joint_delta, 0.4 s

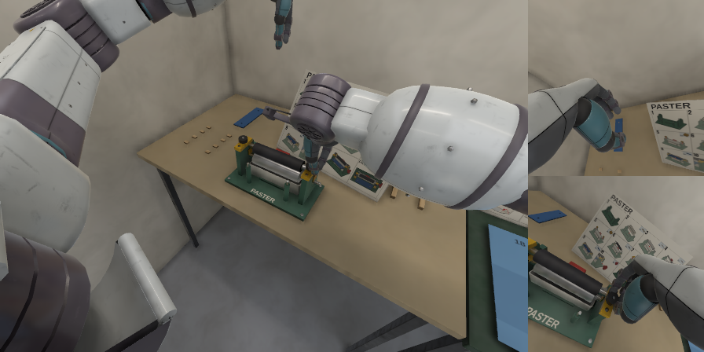R joints 116 3 -90 106 50 -90 88, 606 284 952, 0 1 -100, 97 24 0, 5, tips 12 44 150, 34 77 154, 8 63 147. L joints 131 71 -81 90 64 -87 51, 776 588 1171, 0 0 -100, -82 -57 0, 43, tips 22 -26 153, 34 -90 154, 9 -89 154. Torso joints 396. Base. Head 47 45. Camera 205 56 1349, 48 52 -71, 73 -69 0

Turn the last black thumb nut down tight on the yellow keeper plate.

R502492501494505492503508t494497500i501498500m500513506 L500501500500500500500499t500499500i499499500m500500500 B500500501
